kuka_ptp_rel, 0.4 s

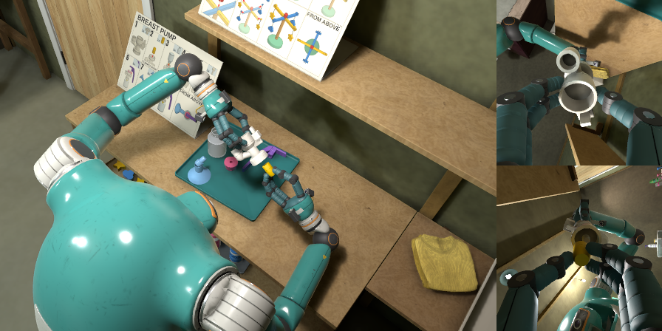R joints 23 8 -2 86 -49 78 -74, 420 -42 221, 1 84 54, -25 52 -82, 12, tips 0 -14 145, 12 16 146, -12 13 146. L joints 49 43 -12 111 -80 82 78, 426 67 277, -1 -84 -55, 94 18 -30, 35, tips 0 26 145, 12 -26 146, -12 -26 146. Torso joints 475. Base. Camera -212 -392 1176, 51 35 -79, 62 -78 6

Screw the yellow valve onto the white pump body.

R: GRIP(0.5)
L: PTP_REL {A1 0.83, A2 -0.91, A3 -0.32, A4 -0.24, A5 0.41, A6 0.39, A7 -2.28}
L: GRIP(19.9)
